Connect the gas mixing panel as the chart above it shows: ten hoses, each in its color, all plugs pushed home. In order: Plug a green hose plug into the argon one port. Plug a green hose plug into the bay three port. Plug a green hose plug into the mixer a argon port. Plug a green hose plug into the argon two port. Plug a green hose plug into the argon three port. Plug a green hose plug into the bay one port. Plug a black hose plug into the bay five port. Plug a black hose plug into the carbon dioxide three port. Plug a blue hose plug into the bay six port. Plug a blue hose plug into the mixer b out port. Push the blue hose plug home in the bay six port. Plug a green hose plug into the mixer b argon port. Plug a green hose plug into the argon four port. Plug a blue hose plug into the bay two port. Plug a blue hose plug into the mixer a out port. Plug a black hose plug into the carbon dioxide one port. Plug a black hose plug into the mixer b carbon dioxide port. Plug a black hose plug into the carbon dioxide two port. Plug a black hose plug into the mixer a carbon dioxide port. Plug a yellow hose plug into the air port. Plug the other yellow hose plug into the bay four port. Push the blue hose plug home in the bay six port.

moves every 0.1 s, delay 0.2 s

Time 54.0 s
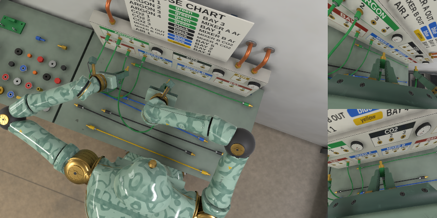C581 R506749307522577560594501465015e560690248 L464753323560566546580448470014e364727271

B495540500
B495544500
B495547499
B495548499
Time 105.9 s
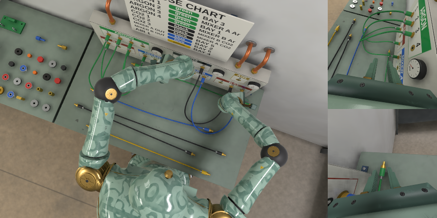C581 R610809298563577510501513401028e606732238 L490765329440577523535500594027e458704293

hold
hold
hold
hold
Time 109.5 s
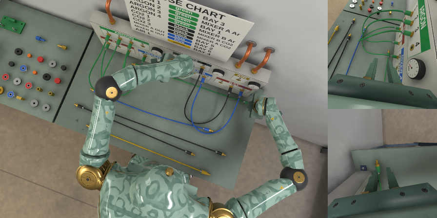C581 R612803295502599517480517403024e623734216 L491765330440577522535500594027e458704293

R503503505504502515500
R502504504503502513500
R501503503502501508500
R500502503
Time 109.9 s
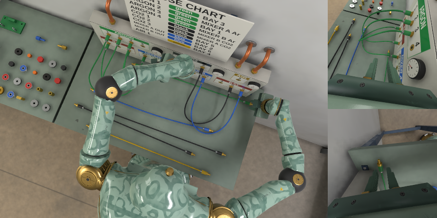C581 R614804297480595522472516405024e624739214 L491765331440577522535500594027e458704293

R500502501500500501500
hold
hold
hold
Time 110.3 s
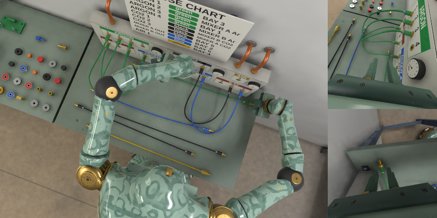C581 R614806298475594523471516406024e623741214 L491765331440577522535500594027e458704293

R499507503
R498514506
R497515505
R497513503
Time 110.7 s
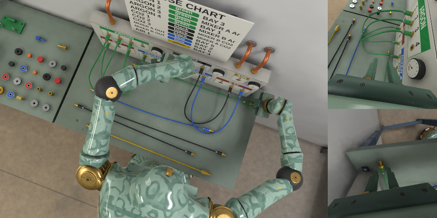C581 R614808299475594523471516406024e623742215 L491765330440577522535500594027e458704293

R498508502500500499500
R498505500
hold
hold
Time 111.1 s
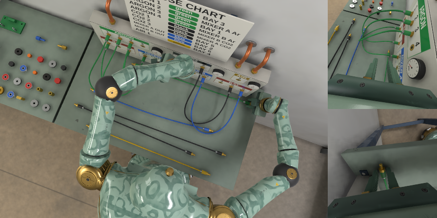C581 R613813301475594523471516405024e621745218 L491765330440577522535500594027e458704293

R499502500500499500476
hold
hold
hold
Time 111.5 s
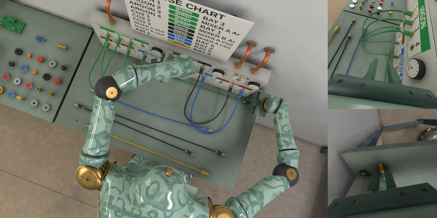C581 R613813301475594523472516405015e621745218 L491765330440577522535500594027e458704293

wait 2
R497494492500501500500
R494487483500502500500
R490487472500505501500
R486492462500508501500
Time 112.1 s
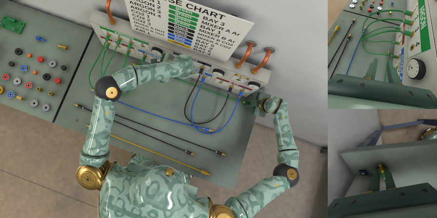C581 R612812300476594523472516405015e622745216 L491765331440577522535500594027e458704293

R483496456500510501500
R482498454500511501500
R483499454499510501500
R485499453499509501500
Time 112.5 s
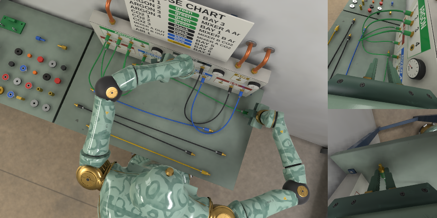C581 R607809285478594526461516409015e629742200 L491765330440577522535500594027e458704293

R487499453500507500500
R489500454500506500500
R492502456499505501500
R496503460499504501500
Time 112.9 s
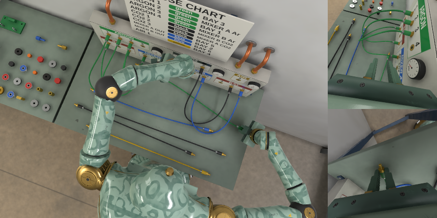C581 R600808265482594530449517416015e631740182 L491765331440577522535500594027e458704293

R502506469
R507508479
R506508489
R503506496500500500512
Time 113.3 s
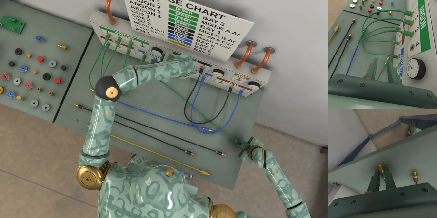C581 R599810248483594530444516419015e630738166 L491765330440577522535500594027e458704293

hold
R500500499
hold
R500499500499500499500 L500502500
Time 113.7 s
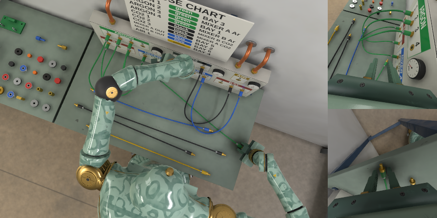C581 R600813246483594530444516419027e630738164 L491765330440577522535500594027e458704293

R499496501495501494500 L500512500500504500500
R498492502490502490500 L500523501501508500500
R498490502488502488500 L499528502501509499500
R498490502488502488500 L500528502501509499500
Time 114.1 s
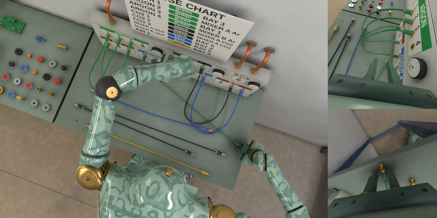C581 R600812245487595527444515418027e630738165 L491767330440576524537500593027e457705293

R498491501488502487500 L500526502501508499500
R498492501488502487500 L500524503501507500500e496517506
R498493501488502488500e498496540 L500521504500505500500e497517505
R498494501488503487500 L500519505500504499500
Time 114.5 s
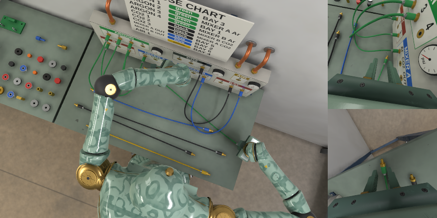C581 R600808246505599510444511418027e632740179 L491780332445577533549498587027e455711296

R498494501488503487500 L500517505501503499500
R498495501488502488500 L499517505501502500500
R498495501488502487500 L500517505500502500500
R497495501488502487500 L500516505500502500500
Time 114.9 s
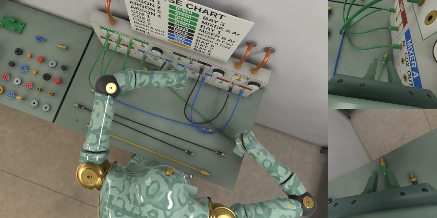C581 R599806247523597491442506418027e630738196 L491789334447577537554498584027e454718298

R497495501488502488500 L500516505500502500500
R497495501488502488500e483486537 L500516505500503500500
R498494501489502488500e480484536 L500515505
R498495501491501490500e481485530 L500514505501502499500
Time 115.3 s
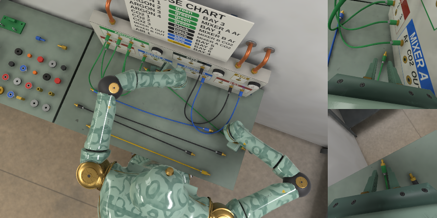C581 R598804247540588473441502419027e625734213 L491796336448576538557498582027e455723299

R498498501494501494500 L500510502
R499501500 L499505500
R500502499
L500500499
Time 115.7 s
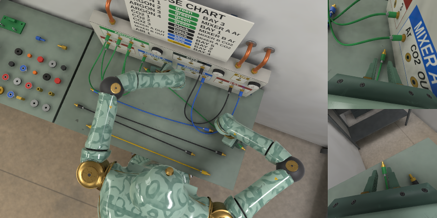C581 R597802248551577461439500421027e617729225 L491802338450577540559497581027e455728299

hold
hold
hold
R503506496 L493506506500504501500
R505512494 L487513513499508501500
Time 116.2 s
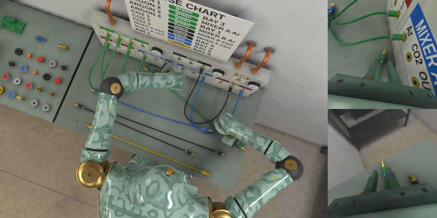C581 R597803248551577461439500421027e617729226 L491803338450577540559497580027e455728299

R505515494 L487516513499508501500
R504515496 L490516510499506500500
R503514497 L495515505500504500500
R501512498 L498512501
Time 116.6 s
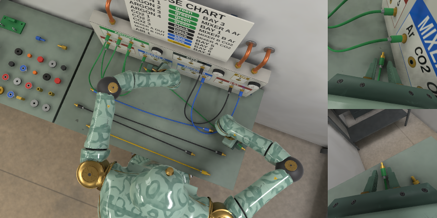C581 R599807246551577461439500421027e618732224 L487808342452576543566499575027e452731300

R500508499 L500508499
R499505500 L500504500
hold
hold
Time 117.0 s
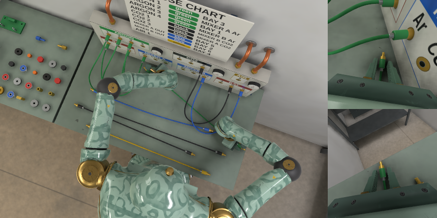C581 R600812246551577461439500421027e618735224 L486813344454576545569499573027e451734300

R500501500500500500473 L500500499500500500472
hold
hold
hold
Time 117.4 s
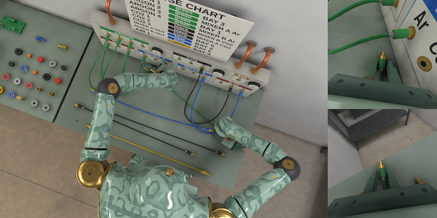C581 R600813246551576461439500421016e618736225 L486814344454576545568499573020e451734300

hold
hold
R503490497 L501489492
R506480494 L502479483500499500500
R507479490500498500500 L498478471499496500500
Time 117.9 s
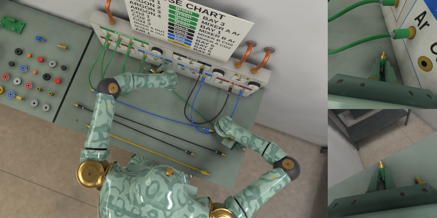C581 R600812246551576460439500421015e618736225 L486813343454576545569499573015e451734300

R508483487500496500500 L493483461499493500500
R509487485500494500500 L490487456499491501500e493490500
R510490484500494500500 L488490452499489501500
R508492485499494499500 L486491450500489501500
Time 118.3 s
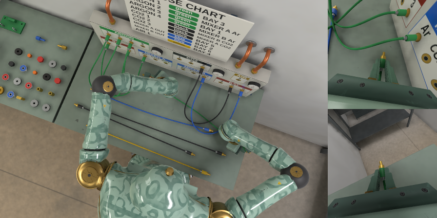C581 R603804241552577463443500418015e621729219 L484805329451577542564499577015e448727300

R506492486499493499500 L484492450500489501500
R503494487500492500500 L482495451499489501500
R501496489500492500500 L481496450499490501500
R499496490500492500500 L481496450499491500500
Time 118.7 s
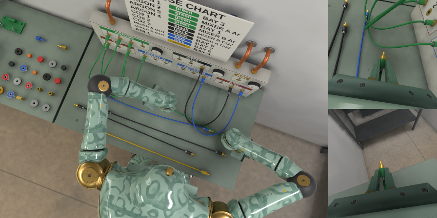C581 R607801235556577469452500413015e624725212 L478802308445577533551499586015e445724300

R498494491500492500500 L481495454499492500500e491508501
R496488495500491500500 L483489464500496501500
R494480502499488500500 L488480477500502501500
R491469510499485500500 L492469492499509500500
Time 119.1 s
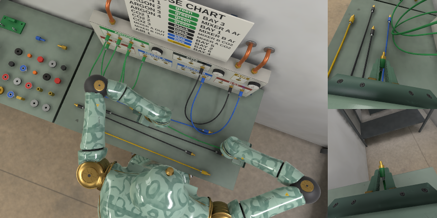C581 R606799231560577477463500407015e626723208 L470799288442577526541500591015e442725300

R488460515500483499500e494474500 L496460505499514500500
R486456519500482499500e492472500 L498457511500517500500
R485458521500482500500 L499457512501518501500
R482462522500482500500 L499461513500518501500
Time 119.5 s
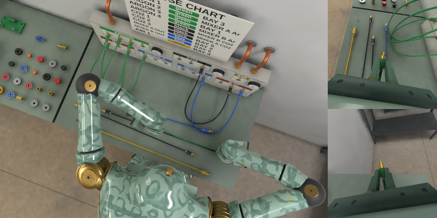C581 R602784236564577492487500401015e624714207 L467785287447577535555500584015e438715298

R477467524500482500500 L500466515500518500500
R471473527500482500500 L500473515500518500500
R466478529500482500500 L500478515501518500500
R461484531500482500500 L500483516501518500500
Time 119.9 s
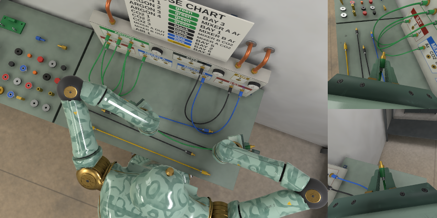C581 R593768246564577509514500401015e619702209 L467769293458577548576500565015e428699291

R457489533500483500500 L500487517500517500500e473499491
R455492535500483501500 L501490517500517500500
R455493535501482501500 L501491517500517500500
R455493534501482501500e474500526 L502490516500518499500
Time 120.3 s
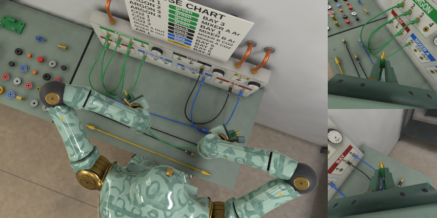C581 R575762260560576525540499408015e608695221 L467762300472577558590500543015e417694286

R454492534501482501500e472502525 L502490515500518499500
R453493535501482500500e474500522 L501490516501517500500
R454493534500482500500e473501520 L501490516501517500500
R454492534500482501500 L502490515500517499500
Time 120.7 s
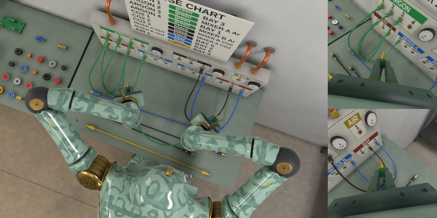C581 R555758275550576540563499422015e595694233 L468758308489577563599500517015e405697282

R454492534501483501500 L502490515500517499500
R454492534501483501500 L501491515501518500500
R454493534501482501500 L501491515501517500500
R458498532501483501500e479513515 L502492514500516499500
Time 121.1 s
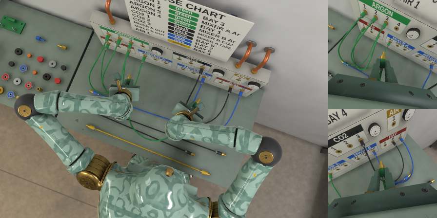C581 R535755290538577552581499441015e582694241 L468754315506577564600500491015e394703277

R465504530501486500500 L503494515500514499500
R478518527501490500500 L504500516500510500500
R491533523501494501500 L505506516500505500500
R501543520 L506510516500502500500
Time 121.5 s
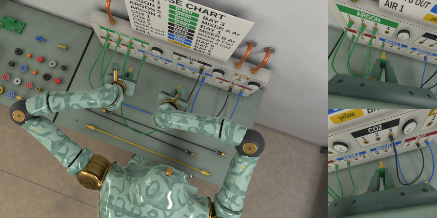C581 R518756304525577559592499462015e572698247 L469751322521577561595500468015e386709274

R507547519 L507512517
R508546519e501536511 L507512519
R508544520500500500500 L507512519
R508541520 L508514519
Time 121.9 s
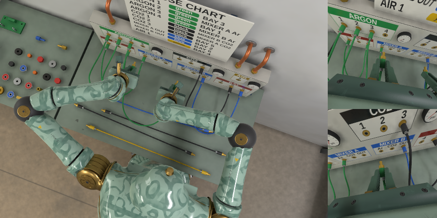C581 R518774313523577560594500465015e570710253 L472756330522577560594500465015e389711277

R507536520e494521505 L509517519
R506526520e493513503 L509515517
R506516518 L508511515
R505508511 L505506509
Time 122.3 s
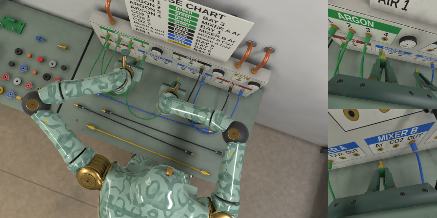C581 R520791322523577560594500465015e568723256 L476763338522577560594500465015e394712282

R503503505 L502502504
hold
L500498499
hold
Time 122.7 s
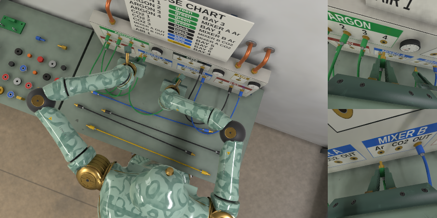C581 R522794326522577560594500465015e566726257 L478766342523577560594500465015e397713284

hold
hold
hold
hold
